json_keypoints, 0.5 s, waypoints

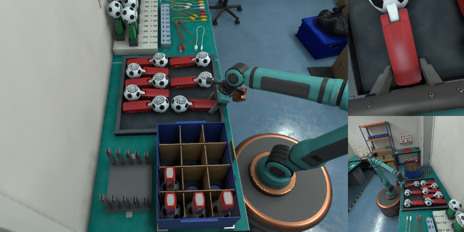R 450 -174 32, 39 4 -92, 8 -100 -1, 58. Base. Camera 597 547 1014, 2 -55 -83, -100 -4 0
{"arm": {"points": [402.6, -179.2, 142.2, 446.4, -135.0, 32.4, 452.7, -213.2, 31.4]}, "base": [0.0, 0.0, 0.000]}

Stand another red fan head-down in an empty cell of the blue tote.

{"arm": {"points": [375.9, -181.1, 134.8, 431.8, -136.5, 30.8, 438.2, -214.6, 30.2]}, "base": [0.1, 0.0, 0.000]}
